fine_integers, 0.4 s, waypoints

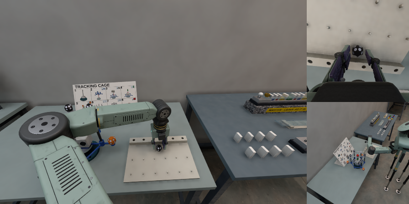R 609 -147 43, 0 0 -100, 7 100 0, 43. Base. Camera 242 -22 580, 81 -21 -55, -25 -97 0
60865,-14712,4253,-1071,-31395,-38,4320,0,0,0

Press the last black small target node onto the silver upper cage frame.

60870,-14782,2995,-1071,-31404,-12,4320,1,2,0
